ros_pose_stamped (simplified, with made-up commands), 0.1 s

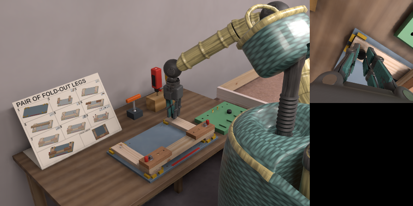R 776 -138 66, 0 1 -100, -90 -44 -1, 20. Camera -418 644 862, 77 -44 -46, -52 -85 -5
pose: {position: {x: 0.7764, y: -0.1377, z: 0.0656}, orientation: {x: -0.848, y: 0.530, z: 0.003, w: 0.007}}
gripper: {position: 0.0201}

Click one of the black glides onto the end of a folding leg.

pose: {position: {x: 0.7767, y: -0.1379, z: 0.0605}, orientation: {x: -0.848, y: 0.530, z: 0.002, w: 0.007}}
gripper: {position: 0.0089}
